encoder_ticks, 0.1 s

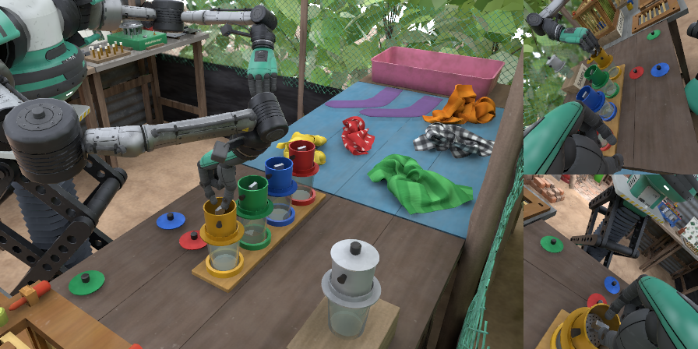R joints 73 39 -69 69 105 -109 -117, 470 -222 176, -1 0 -100, -85 52 1, 4, tips 15 33 124, 16 61 125, 6 43 74, -10 41 66, -21 39 59. L joints 73 52 -67 85 109 -77 -63, 507 196 220, 0 0 -100, 0 100 0, 5, tips 15 -32 124, 15 -61 125, 6 -44 74, -10 -40 66, -21 -39 60. Torso joints 296. Base. Camera 611 -924 649, -7 86 -51, 100 7 -1
2877,2497,1258,2831,3246,807,722,4,15,33,124,16,61,125,6,43,74,-10,41,66,-21,39,59,2880,2643,1285,3010,3294,1174,1327,5,15,-32,124,15,-61,125,6,-44,74,-10,-40,66,-21,-39,60,296,0,0,2048

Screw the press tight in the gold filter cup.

2886,2482,1227,2813,3237,802,674,0,15,38,124,16,57,125,6,44,74,-10,41,66,-21,40,59,2881,2643,1285,3010,3294,1174,1327,5,15,-33,124,15,-62,125,6,-44,74,-10,-40,66,-21,-39,60,296,0,0,2048
